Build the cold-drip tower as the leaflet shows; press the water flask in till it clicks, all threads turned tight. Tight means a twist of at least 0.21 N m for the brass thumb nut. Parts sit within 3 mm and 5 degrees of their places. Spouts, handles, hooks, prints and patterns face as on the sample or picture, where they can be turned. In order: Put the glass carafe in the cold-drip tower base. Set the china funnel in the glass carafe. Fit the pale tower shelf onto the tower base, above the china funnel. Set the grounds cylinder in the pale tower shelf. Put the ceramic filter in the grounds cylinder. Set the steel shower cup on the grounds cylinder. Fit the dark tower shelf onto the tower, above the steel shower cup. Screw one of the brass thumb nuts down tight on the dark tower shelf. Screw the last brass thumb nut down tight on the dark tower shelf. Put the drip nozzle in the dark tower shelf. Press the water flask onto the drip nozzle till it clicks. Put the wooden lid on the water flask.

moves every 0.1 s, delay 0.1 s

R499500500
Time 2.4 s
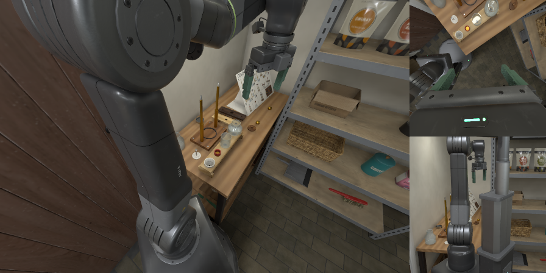C547 R544566359500600500590500544110e481506290

B497498501
B488494504
B476489509
B465484513
B455479516
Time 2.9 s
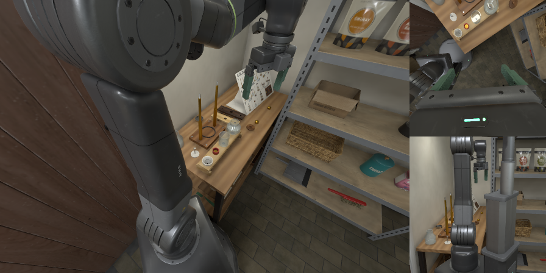C547 R544566359500600500590500544110e482506290

B448475518
B444473520
R500499499 B442472521
B443472521
B446473520
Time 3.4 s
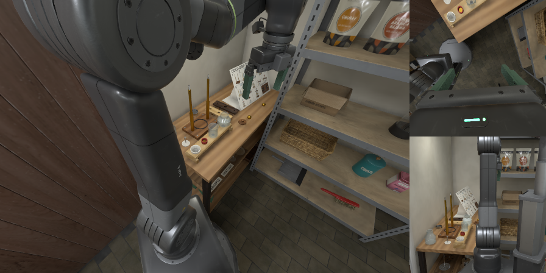C547 R544565359500600500590500544110e481506291

B451476518
B459480515
B469485511
B481491507
B492496503
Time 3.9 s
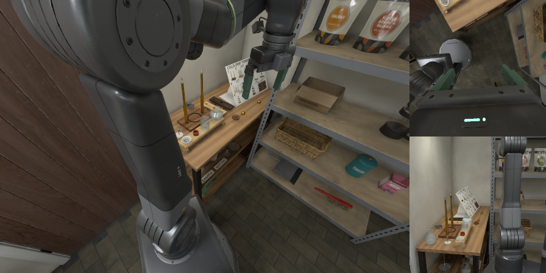C547 R543565359500600500590500544110e480506291

B499495503
B501488506
B501477511
B501467516
B501458520
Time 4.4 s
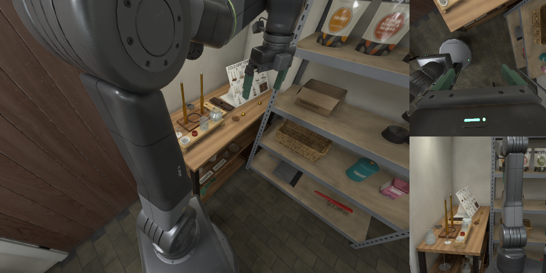C547 R544565359500600500590500544110e482506291

B501451524
B502444527
B503439530
B503435532
B504432533
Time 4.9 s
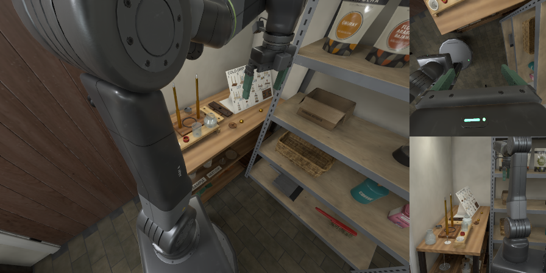C547 R544565359500600500590500544110e481506291

B504430534
B504430534
B503431534
B503434533
B503437531
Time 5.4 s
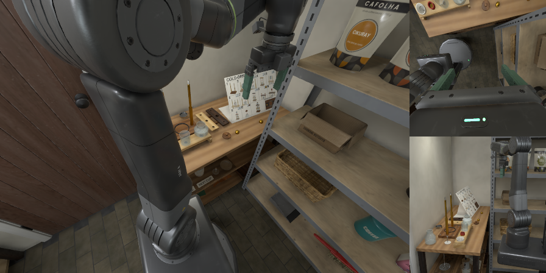C547 R544566359500600500590500544110e481506291

B503442528
B502449525
B502456522
B501464518
B501473513
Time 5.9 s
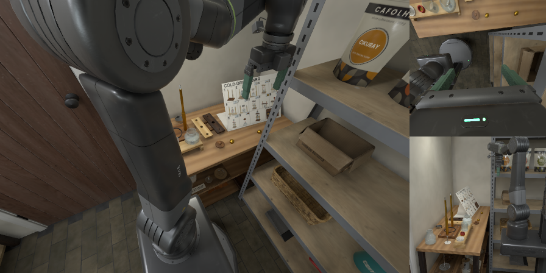C547 R543565358500600500590500544110e480506290

B500482508
B500492504
hold
hold
hold
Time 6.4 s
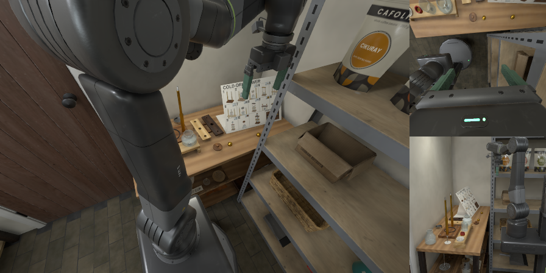C547 R543565359500600500590500544110e481506290

hold
hold
hold
R490504502501500500500
R480510506
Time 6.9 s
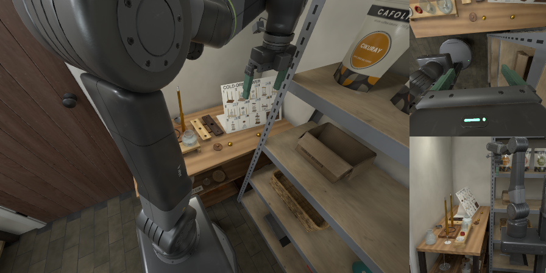C547 R542566359500600500590500544110e481506290

R468517510502500500500
R460522513503500501500
R454524514503501502500
R453525514503501502500
R453525514503500502500
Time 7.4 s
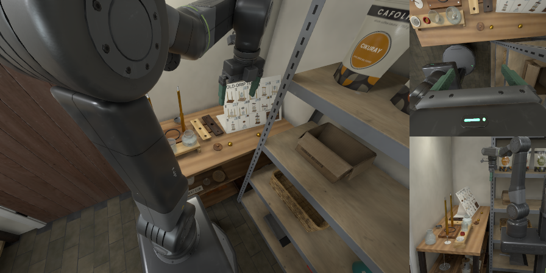C547 R522578366498600505590500543110e477506284

R452525514504500502500
R452526514504500502500
R453525514504500502500
R453525514504500502500
R452525513504501502500
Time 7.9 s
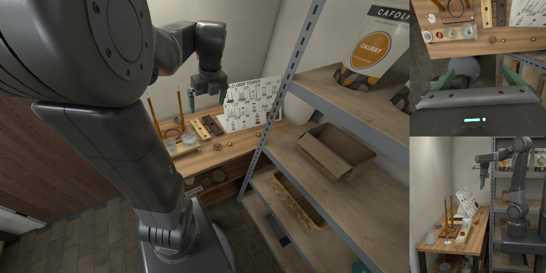C547 R497592373495599511590500543110e476506282

R452525512504501502500
R452525512505500502462
R452525513505500503500
R452524513505501503500
R452524513504501503500
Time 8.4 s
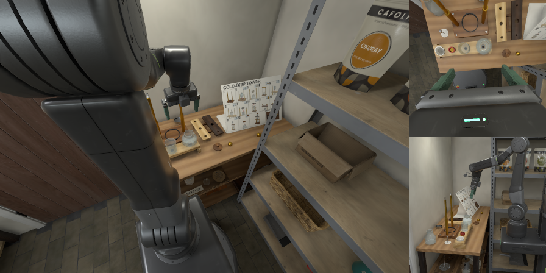C547 R471605380492598519591500541102e475506286

R451524512504500502500
R451524513505500502500
R452524513505500502500
R452523514504500503500
R452523515504500503500
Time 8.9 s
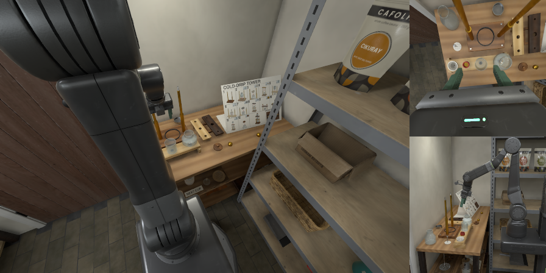C547 R446618386489596526591500541072e468507298

R452523516504500502500
R452523517504500502500
R453523519504500502500
R454522521
R456522524502499501500
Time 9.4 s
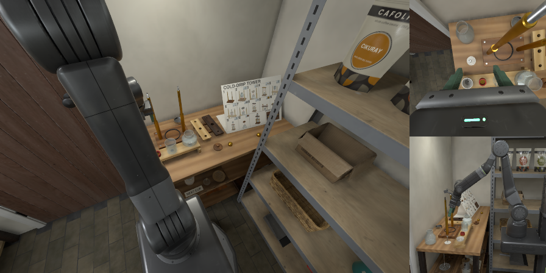C547 R420630395487594531591500541072e453513313

R459523528502498501500
R463523533502498501500
R467523536502498501500
R473523539501498501500
R478521538501497501500
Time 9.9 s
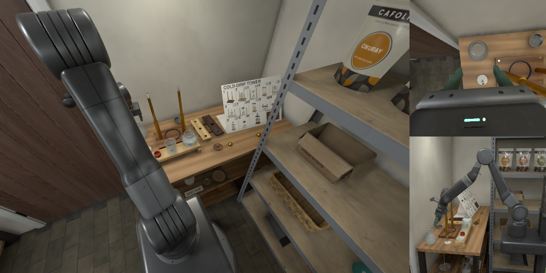C547 R401643412484593533590500544072e438526331

R485516531
R492510522
R497504511
hold
R500499500500499500500
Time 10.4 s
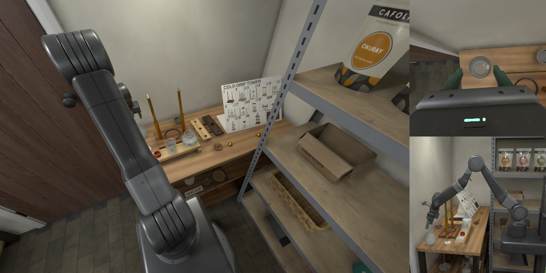C547 R396648422483593533589500545072e433533339

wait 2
R501499499
hold
R501498499
R501498498
hold
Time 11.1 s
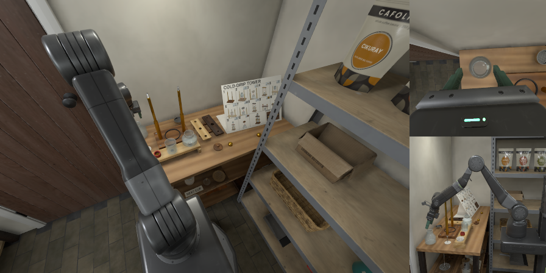C547 R396648422483593533589500546072e434533339

hold
hold
R502504501501500501500
R504509502
R504512502
R503510502
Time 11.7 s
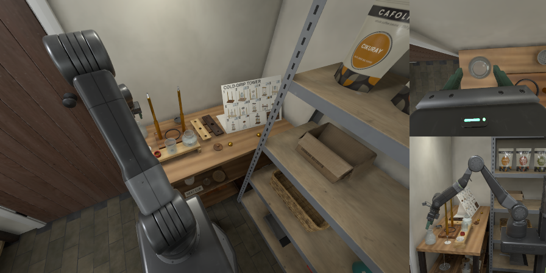C547 R397651423482593534589500546072e433534340

R502506501
hold
hold
hold
R500507499
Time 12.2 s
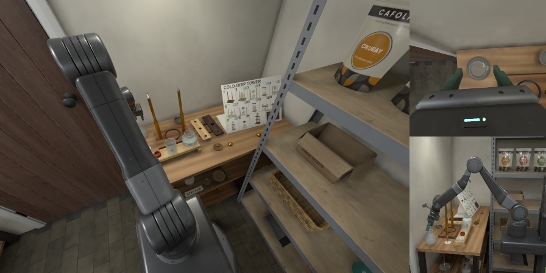C547 R398653423482592534589500546072e433535341

R500516499
R500519500
R501516500
R501510499
hold
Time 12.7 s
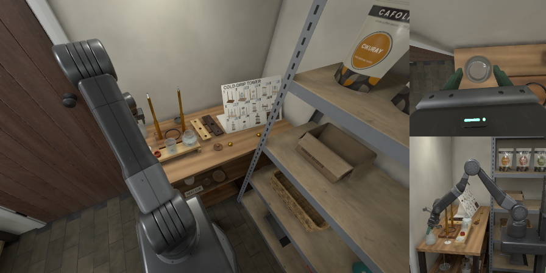C547 R398661423482593534589500546072e430539345

hold
R501499500499500500460
R501499500499500500460
R501499500500500500460
R500499499501500500460
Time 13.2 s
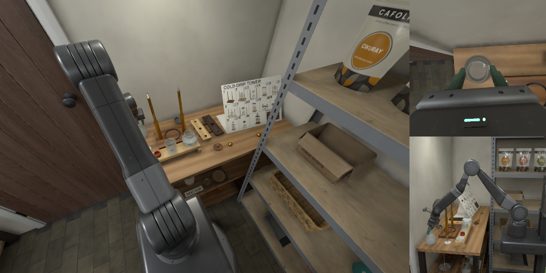C547 R398661423482593533589500546048e430539345

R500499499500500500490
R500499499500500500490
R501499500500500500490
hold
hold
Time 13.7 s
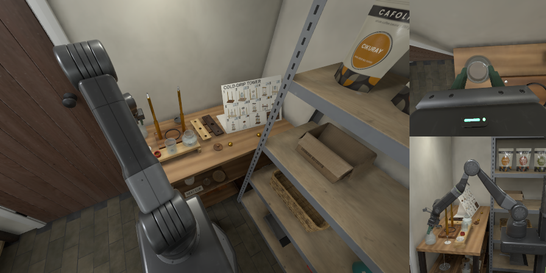C547 R398661423483593533589500546048e430539345

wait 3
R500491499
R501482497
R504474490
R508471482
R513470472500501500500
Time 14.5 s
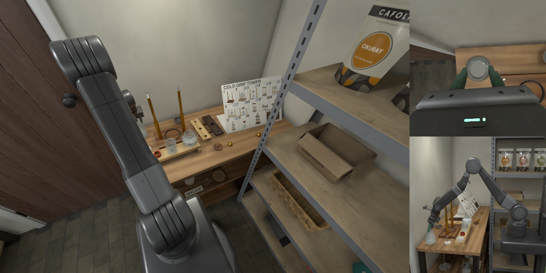C547 R399654421483593533589500546049e434533339

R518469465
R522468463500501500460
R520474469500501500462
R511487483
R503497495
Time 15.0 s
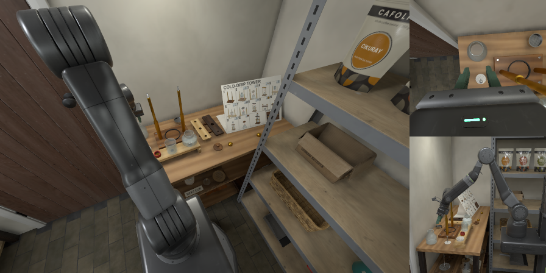C547 R408639405483593534590500544038e443520324

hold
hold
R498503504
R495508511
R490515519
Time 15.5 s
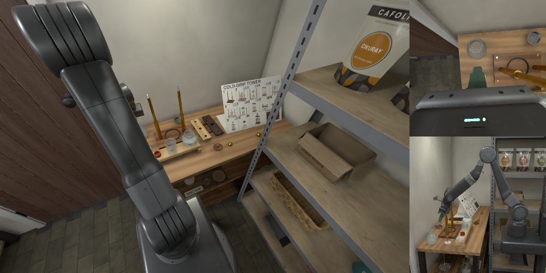C547 R407640406483593534590500545000e442522327

R487519524500500500540
R486521526500500500540
R487519525501500500540
R490515519501500500540
R493510513500500500540
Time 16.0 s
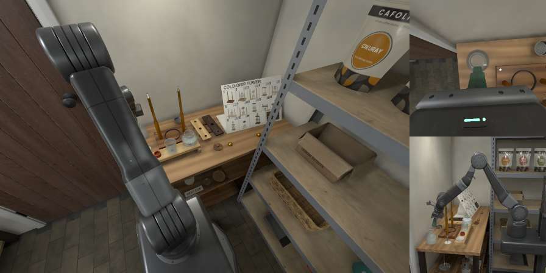C547 R400650418484593534590500545005e434532338

R497504506500500501540
R500501501500500501534
hold
hold
hold
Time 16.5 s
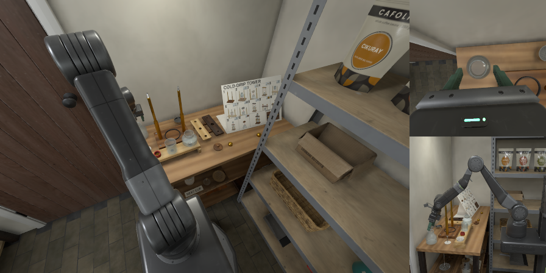C547 R399652421483593533590500545072e434533340

hold
R500507500501501500500
R500515501
R499519500
R500517500500500499500
R500510499
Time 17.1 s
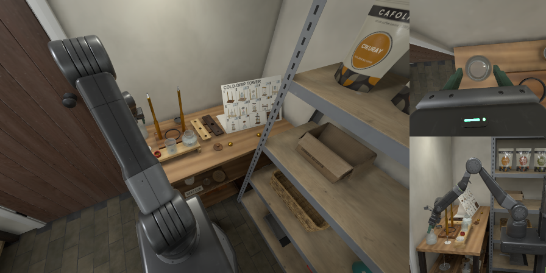C547 R399660421484593534590499544072e431537343

R501503499500500500500
R501499499
R501499500500500500460
R500499500500500500460
R500499499500500500460
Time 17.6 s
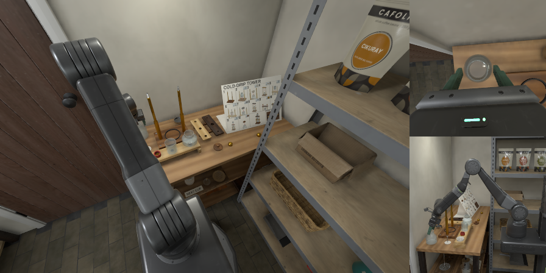C547 R399661421484593534590499544072e431538343

hold
hold
R501499500500500501460
R501499500500500501490
R500499500500500500490
